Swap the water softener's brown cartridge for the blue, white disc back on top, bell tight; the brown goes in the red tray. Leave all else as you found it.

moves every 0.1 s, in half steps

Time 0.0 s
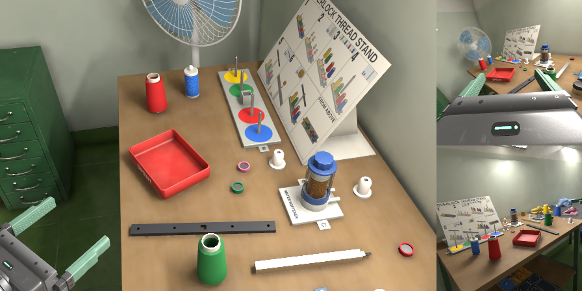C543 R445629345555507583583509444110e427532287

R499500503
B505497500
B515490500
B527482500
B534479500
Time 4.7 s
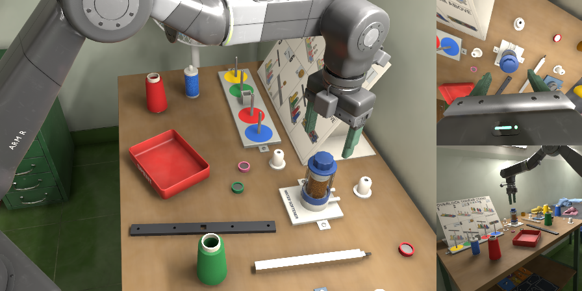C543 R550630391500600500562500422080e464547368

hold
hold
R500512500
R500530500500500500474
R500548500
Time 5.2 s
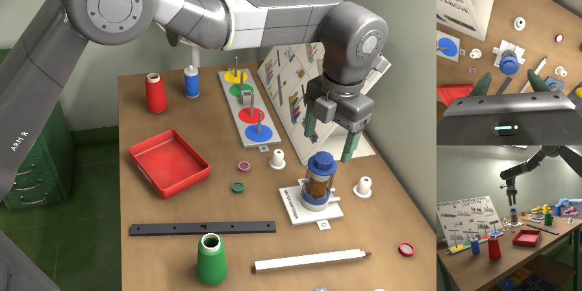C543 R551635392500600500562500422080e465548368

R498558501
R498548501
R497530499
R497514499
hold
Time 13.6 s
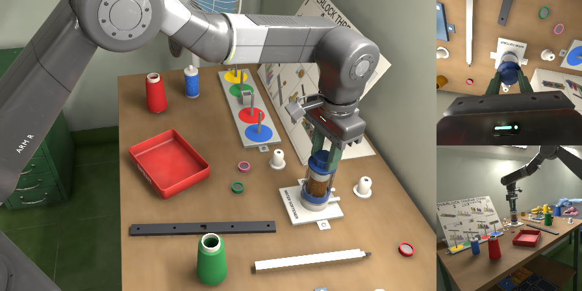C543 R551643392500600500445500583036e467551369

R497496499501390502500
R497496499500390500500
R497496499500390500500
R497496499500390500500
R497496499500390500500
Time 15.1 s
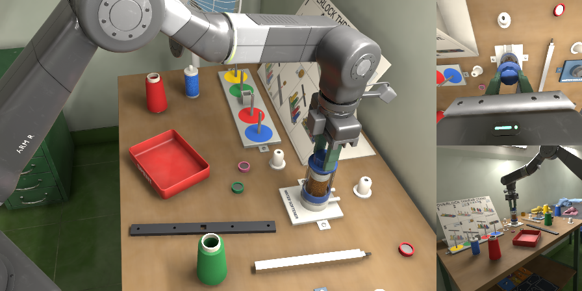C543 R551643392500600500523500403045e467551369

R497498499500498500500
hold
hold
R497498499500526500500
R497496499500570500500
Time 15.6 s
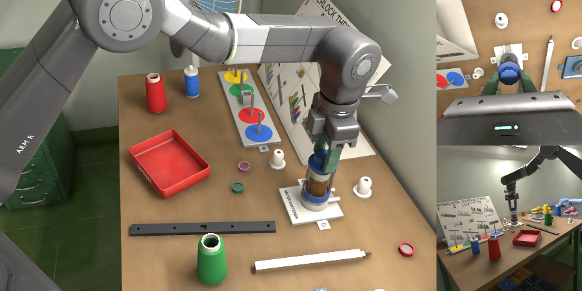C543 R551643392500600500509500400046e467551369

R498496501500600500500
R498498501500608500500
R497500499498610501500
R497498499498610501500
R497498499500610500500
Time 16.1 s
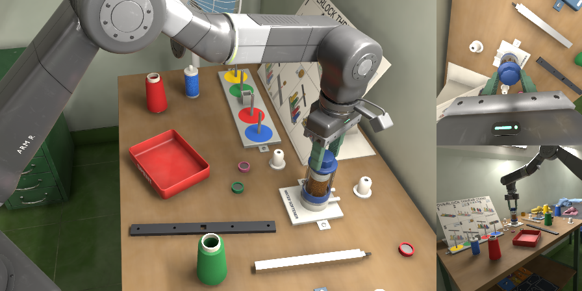C543 R551643392499600500419500441046e467551369

R496498500499610498500
R497496499499610498500
R498496501500610500500
R497498499500610500500
R497500499500610500500
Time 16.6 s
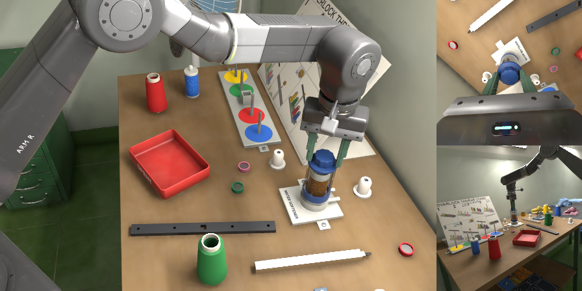C543 R551643392500600500409500540046e467551369

R496498500500610500500
R497498499500610500500
R497498499500610500500
R497498499500610500500
R497498499500584500500
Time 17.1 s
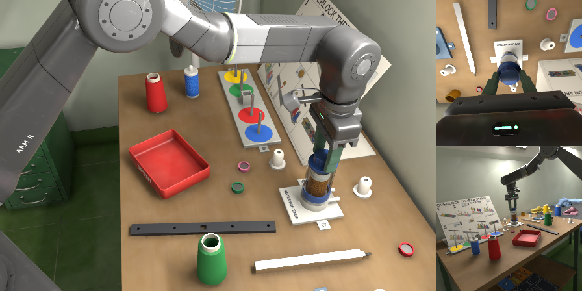C543 R551643392500600500487500599046e467551369

R497498499500540500500
hold
hold
R498496501500500500480
hold
hold
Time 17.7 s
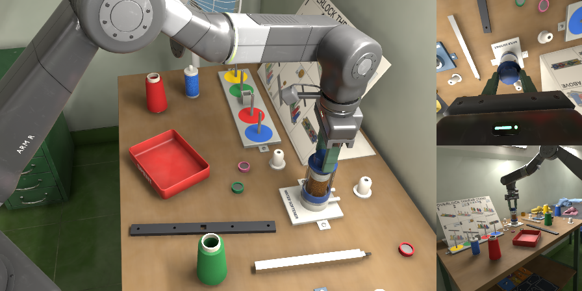C543 R551643392500600500497500600046e467551369

hold
hold
hold
R496498500501474497500
R496498500502430499500
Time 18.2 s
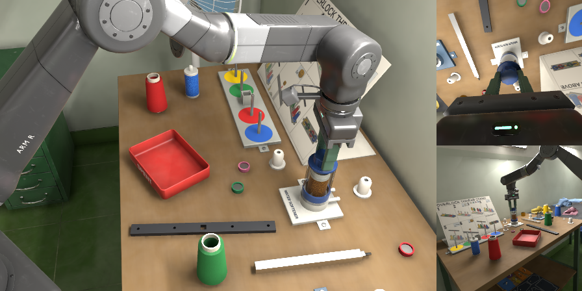C543 R551643392500600500489500599036e467551369

R497496499500400500500
R497496499500392500500
R496496497500390500500
R496496497500390500500
R496496497500390500500
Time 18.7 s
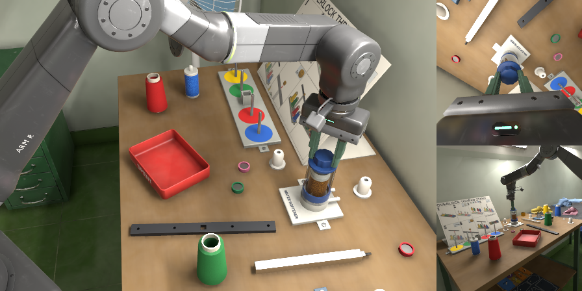C543 R551643392500600500411500545036e467551369

R496494497500390500500
R497494499500390500500
R497494499500390500500
R499494498500390500500
R499494498500390500500
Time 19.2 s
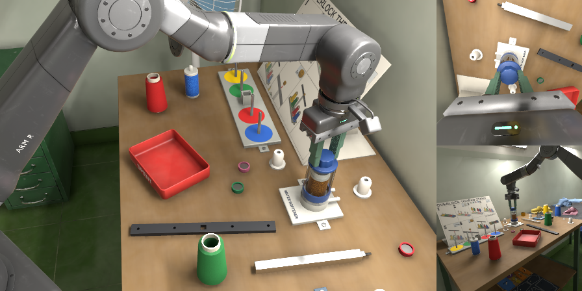C543 R551642392500600500416500445036e467551369

R499492498500390500500
R499492498500390500500
R499492498500390500500
R499492498500390500500
R499492498500414500500
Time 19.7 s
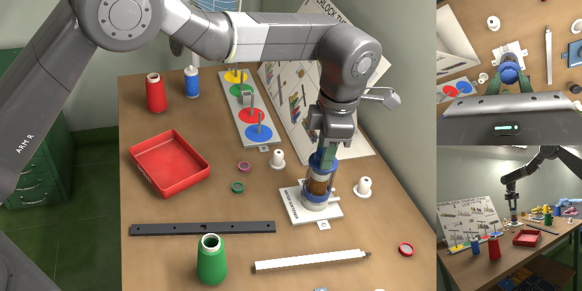C543 R551642392499600500506500400036e467551369

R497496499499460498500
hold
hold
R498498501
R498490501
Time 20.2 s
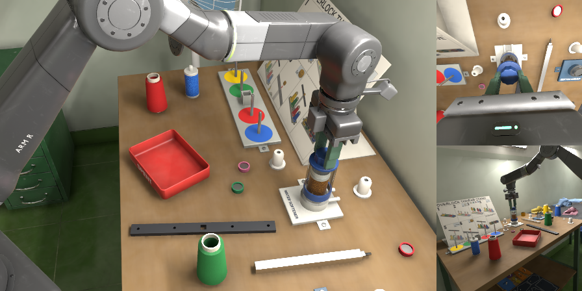C543 R551642392500600499523499403036e467551369

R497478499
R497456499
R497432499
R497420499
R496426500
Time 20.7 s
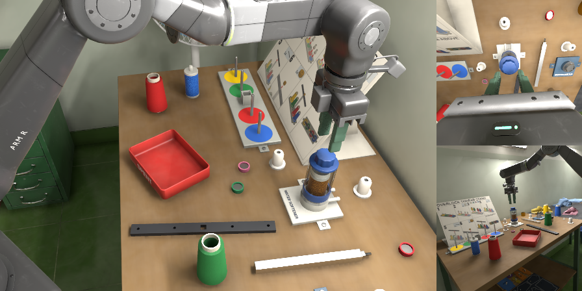C543 R551628392500600499523499403032e464547368

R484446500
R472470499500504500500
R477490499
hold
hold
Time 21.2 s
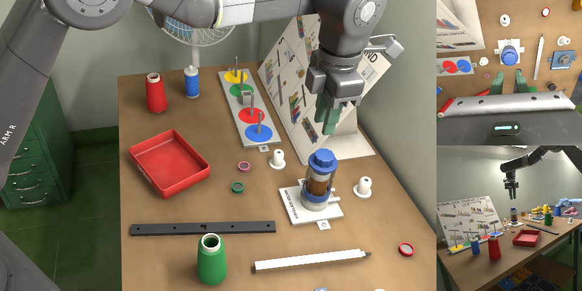C543 R547621392500600499521499402026e460543367

hold
R497500499500502500530
R500508500500506500500
R504518500500512500500
R509526500500522500500
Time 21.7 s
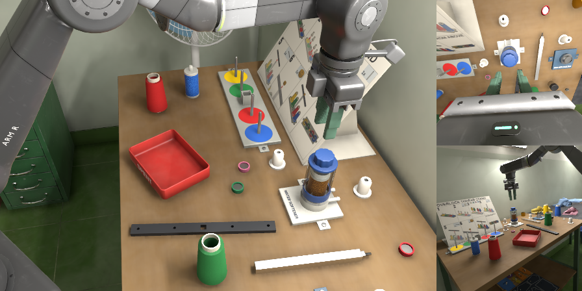C543 R548623392500600499516499401045e461544367

R509528500502530499500
R507530501502534499500
R504532500499534498500
R504534500499532498500
R500534500500530500500
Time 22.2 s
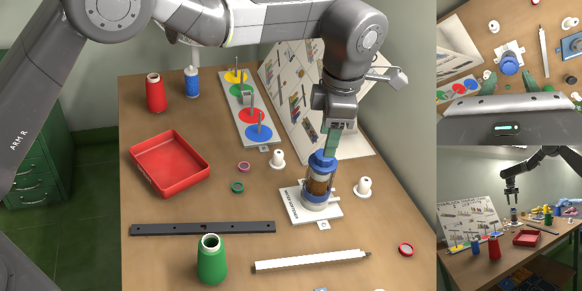C543 R551633392500600500486500401056e465548368

R497536499500526500500
R497536499500520500500
R498530501502510499500
R497522499
R497512499
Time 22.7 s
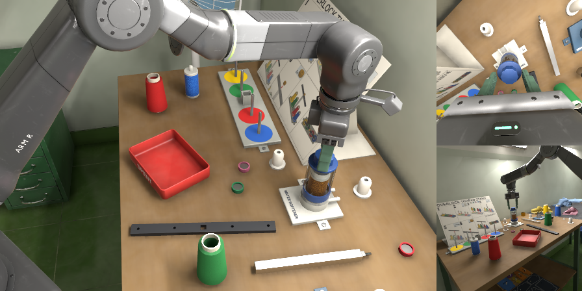C543 R551642392500600500471500404056e467551369

hold
hold
R497496499500500500470
hold
hold
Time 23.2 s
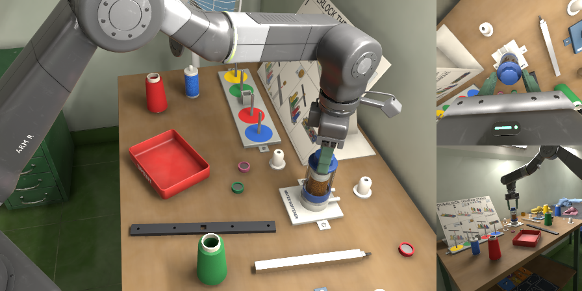C543 R551642392500600500471500404056e467551369

hold
hold
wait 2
R496494500
R496492500
hold
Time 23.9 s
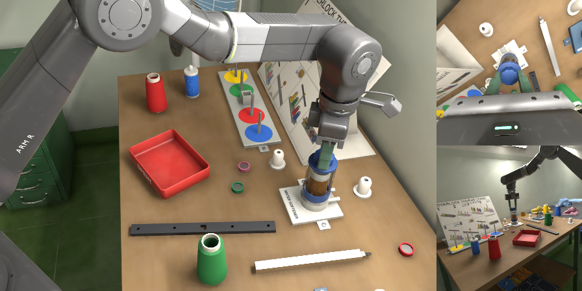C543 R551642392500600500471500404036e467551369

hold
R497494499500516500500
R497502499500536500500
R497504499500568500500
R497502499500596500500
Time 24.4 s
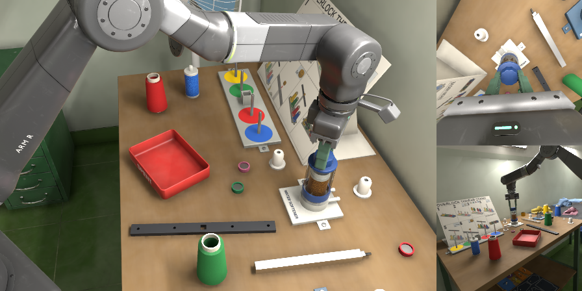C543 R551642392500600500445500416036e467551369

R497500499500606500500
R496498500498608501500
R497500499498610501500
R497500499500610500500
R498500501500610500500
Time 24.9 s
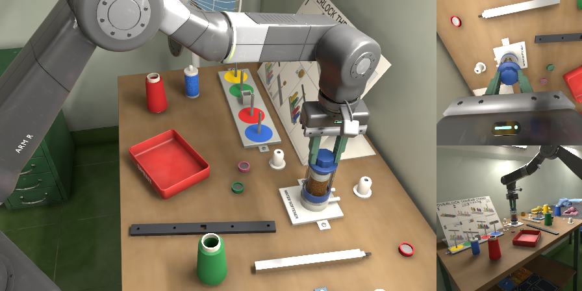C543 R551642392500600500400500504036e467551369

R498500501500610500500
R498500501500610500500
R498498501500610500500
R498500501500610500500
R498500501500610500500
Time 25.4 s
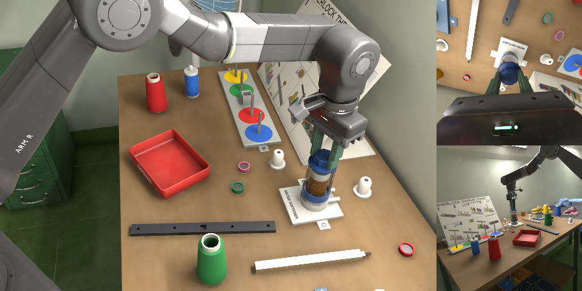C543 R551643392500600500453500588036e467551369

R498500501500610500500
R497498499500596500500
R497498499500522500500
R497498499500442500500
R497496499500404500500
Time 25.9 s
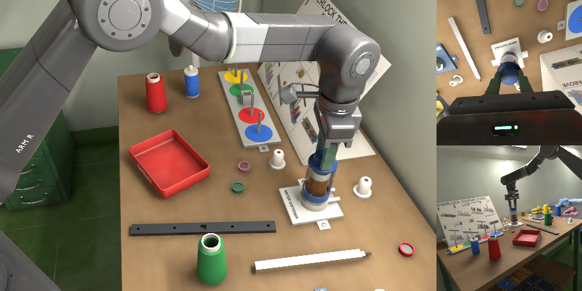C543 R551643392500600500499500600036e467551369

R498496501500398500500
R498496501500398500500
R498496501500398500500
R498496501500398500500
R498494501500398500500
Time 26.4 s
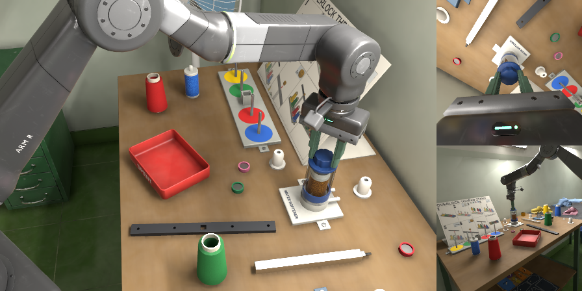C543 R551642392500600500412500548036e467551369

R498494501500396500500
R498494501500396500500
R498494501500398500500
R498494501500398500500
R497494499500398500500
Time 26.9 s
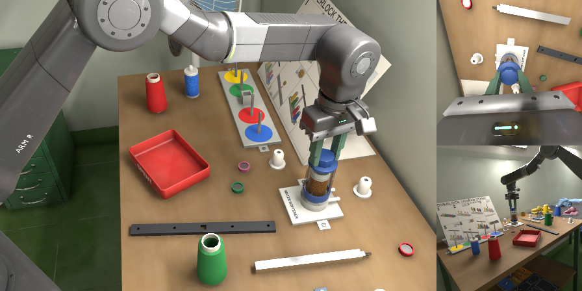C543 R551642392500600500411500454036e467551369

R497492499500398500500
R497492499500398500500
R496492500500398500500
R496494500500398500500
R497498499500404500500
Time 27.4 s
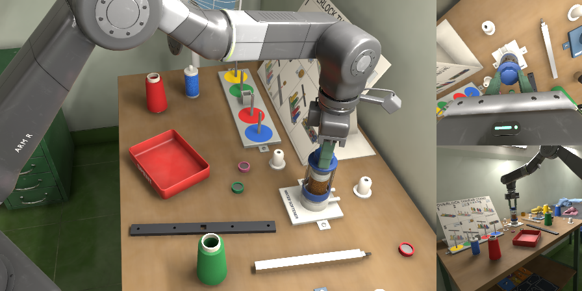C543 R551641392500600500487500401036e466550369

R497498499500440500500
hold
hold
R498498501500500500500
hold
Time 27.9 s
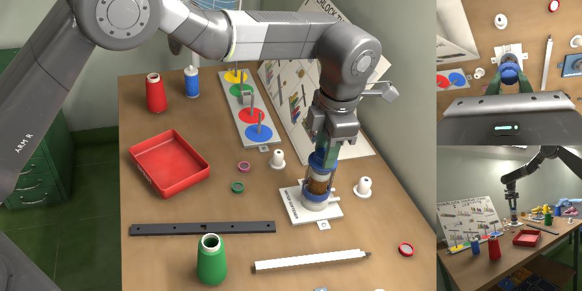C543 R551641392500600500514500401036e467550369

R497496499
R497482499
R497464499
R497440499
R496422500
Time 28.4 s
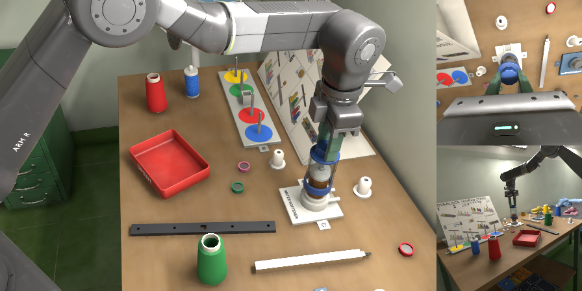C543 R551634392500600500514500401036e465548368

R496420500
R491434500
R470458499500506500500
R443482500500514500500
R419498499500524500500
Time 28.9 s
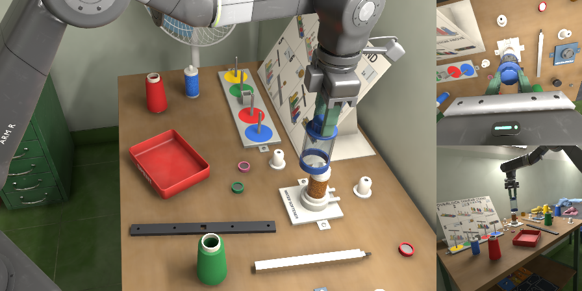C543 R545620392500600500509500400036e458540366

R406510500500532500500
R403518499500536500500
R403520499498536501500
R403520499498536501500
R402520500500536500500
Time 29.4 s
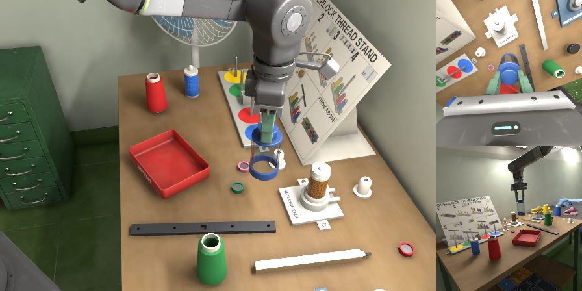C543 R519625392500600500476500403036e440527363

R403524499501536502500
R408528499501536502500
R413538500500536500500
R420546501500532500500
R444552499500522500500
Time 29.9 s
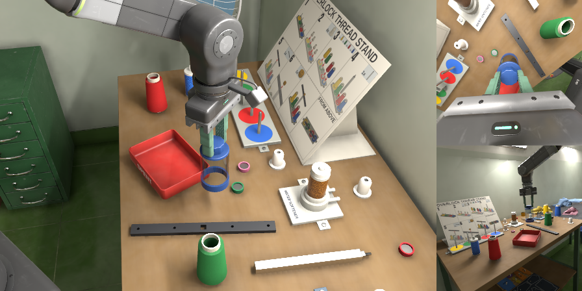C543 R495635392500600500445500416036e428520361

R471556498500510500500
R490550499
R497536499
R497516499500500500500
R497504499
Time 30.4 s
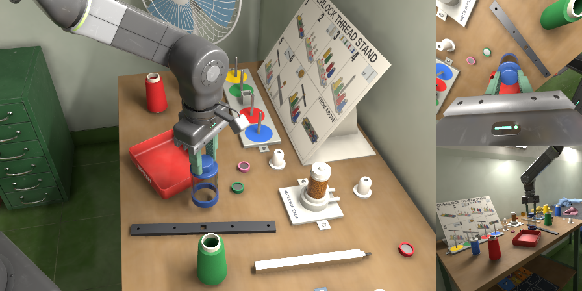C543 R492647392500600500442500419036e431523365

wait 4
R499498498
hold
R499498498
hold
hold
R499506498
R499512498
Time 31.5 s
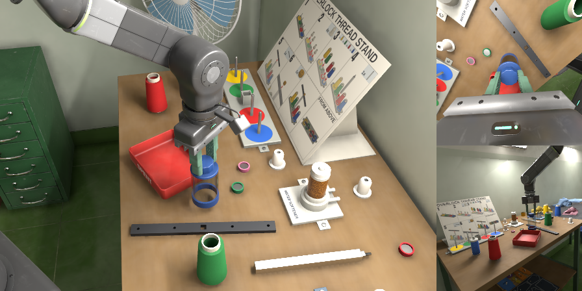C543 R492647392500600500442500419036e432523365

R497516499
R497516499
R497516499
R497512499501500502510
hold
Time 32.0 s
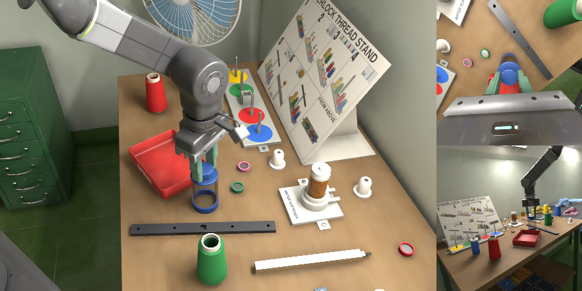C543 R492652392500600500442500419036e434525367

R500502500
hold
hold
hold
R497482499500500500524
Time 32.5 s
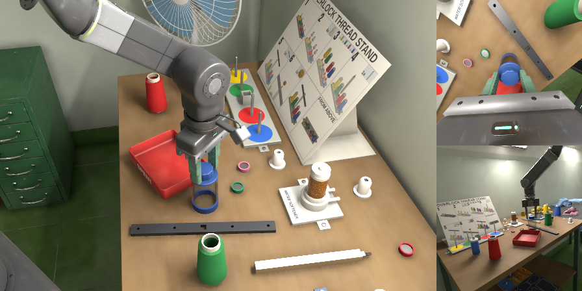C543 R492652392499600500442500419056e435525367

R499466498
R504458500499500498500
R517458502497500495500
R539468504490500485500
R559482504482500476500
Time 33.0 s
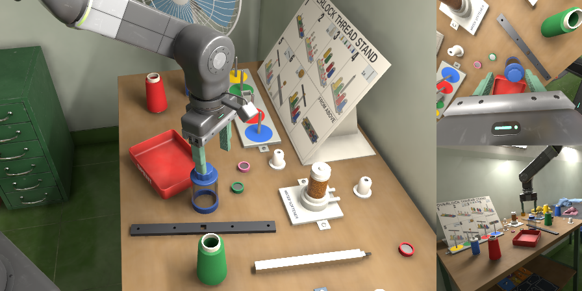C543 R498642392507600494442500419070e431523365

R567492506479500470500
R566494504480500468500
R565496503480500468500
R565496503478500469500
R566496504478500469500
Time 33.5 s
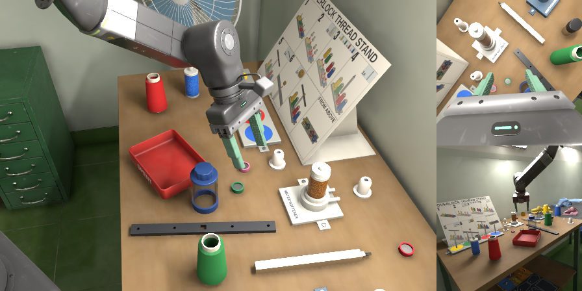C543 R517641394534590475441500419070e436528373

R565496505478500469500
R564496504478500469500
R564496504479500466500
R564496504479498466500
R563496502478498469500
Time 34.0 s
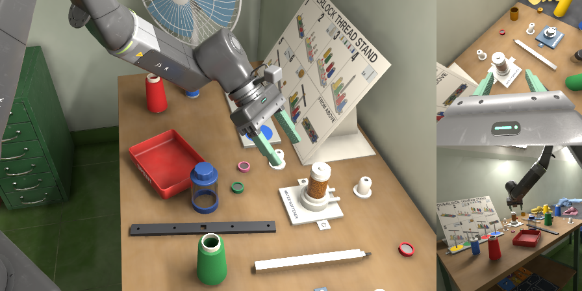C543 R535640395559569458442500419070e445537381

R564502501480500472500
R564510499485500476500
R545516495490500485500
R523518492
R508512493
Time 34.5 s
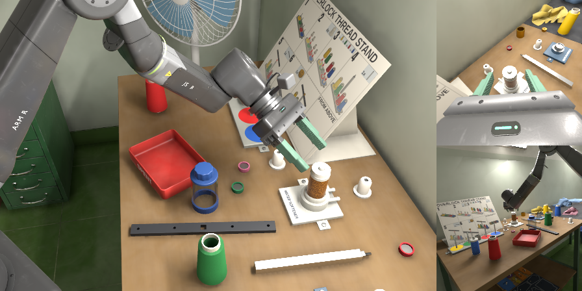C543 R548644394567556451441500419070e454548385

hold
R497498499
hold
R497500499
R503508496
R509520491500500500486
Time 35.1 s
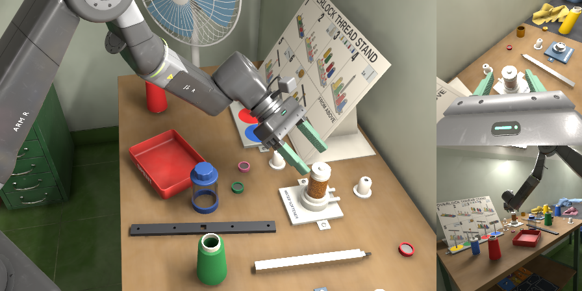C543 R548646394567556451441500419070e455549385

R516536484
R522548481501498497500
R523550480
R522546481
R516534487
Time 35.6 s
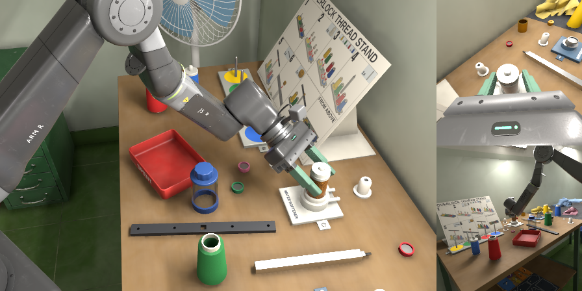C543 R555659389568555452442500419056e463558385

R510522490
R504510495
hold
hold
R497496499500500500472
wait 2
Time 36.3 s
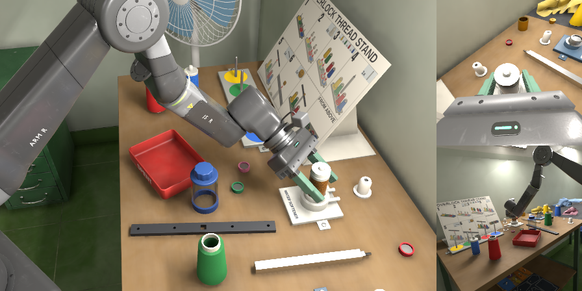C543 R556661388568555452442500419050e465560384

hold
hold
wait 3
R497486499
R497474499
R498458501
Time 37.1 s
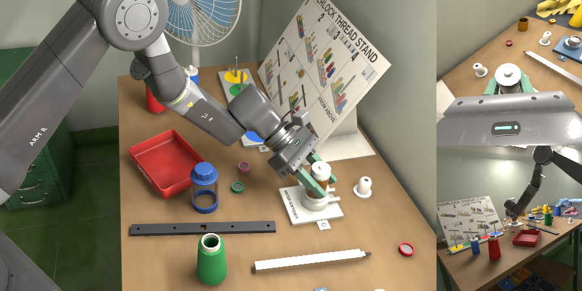C543 R556659388568556452442500419039e465559384

R497450502
R489442504
R479444507500498500500
R456456515500490500500
R431472524500484500500
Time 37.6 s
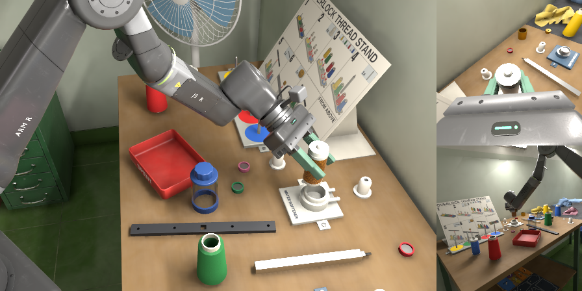C543 R551646390570555454445500417039e457549382

R415482531500478500500
R408492535500474500500
R404500537500472500500
R402504538500472500500
R402504538501472502500
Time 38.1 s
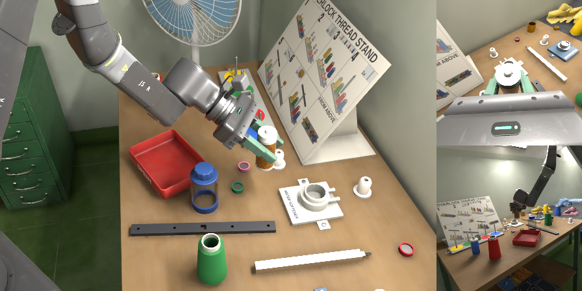C543 R529644399578555470464500407039e443537381

R404506537501472502500
R404506537500474500500
R402506538500474500500
R401506536500472500500
R403506536500472500500
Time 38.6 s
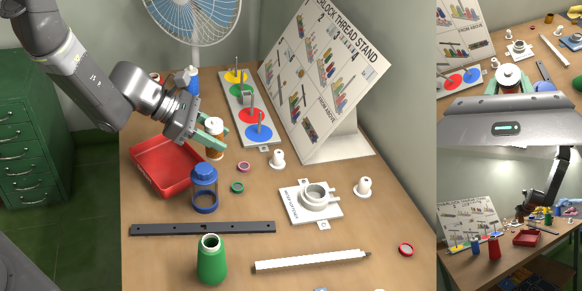C543 R500646411583555493492501400039e431531383

R404508537501472502500
R406510536501474502500
R418516530500482500500
R436524524500490500500
R464528513
